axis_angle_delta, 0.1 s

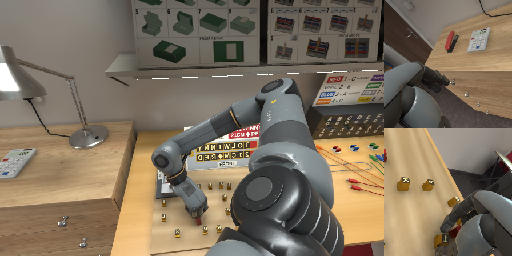R 292 -314 909, 0 0 -100, -100 7 0, 9, tips 17 28 123, 25 65 125, 6 44 75, -13 40 66. L 569 208 1183, 0 0 -100, -100 0 0, 96, tips 17 13 122, 29 -106 123, 6 -107 125, -18 -107 121. Base. Head -51 38. Camera 105 -67 1493, 50 -61 -61, -78 -63 0

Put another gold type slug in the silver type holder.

right position: 0.0 0.0 0.0; rotation: 0.31 -0.75 0.59 0.1; gripper: 0.3; thumb: 0.0 0.5 0.0; index: -0.1 -0.4 0.0; middle: 0.0 0.1 -0.1; ring: 0.0 0.1 -0.1
left position: 0.0 0.0 0.0
base: 0.0 0.0 0.0
head: 0.2 0.0
